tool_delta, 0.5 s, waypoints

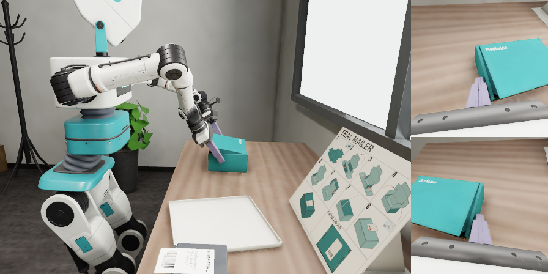R 69 409 1173, 52 83 18, 3 20 -98, 0. L 94 408 1452, 47 84 -28, -21 -20 -96, 0. Base. Camera 1249, 0 26 97, 100 -1 0

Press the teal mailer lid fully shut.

R536494487501468508500 L535507487499469492505 B500500500
